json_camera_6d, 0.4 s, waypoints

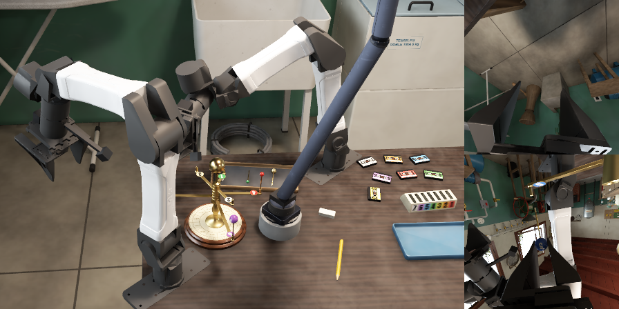R -146 19 1233, -39 68 -62, 92 32 -24, 21. L -372 30 1255, -28 64 72, -57 49 -66, 75. Camera 946, 4 -80 -59
{"right": {"position": [-0.146, 0.019, 1.233], "rotation": [-0.037, 0.666, 0.745, 0.919, 0.315, -0.236], "gripper": 0.021}, "left": {"position": [-0.372, 0.030, 1.255], "rotation": [0.769, 0.595, -0.233, -0.575, 0.486, -0.658], "gripper": 0.075}}

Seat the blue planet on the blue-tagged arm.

{"right": {"position": [-0.149, 0.025, 1.237], "rotation": [0.027, 0.619, 0.785, 0.898, 0.329, -0.291], "gripper": 0.019}, "left": {"position": [-0.372, 0.030, 1.255], "rotation": [0.769, 0.595, -0.233, -0.575, 0.486, -0.658], "gripper": 0.075}}
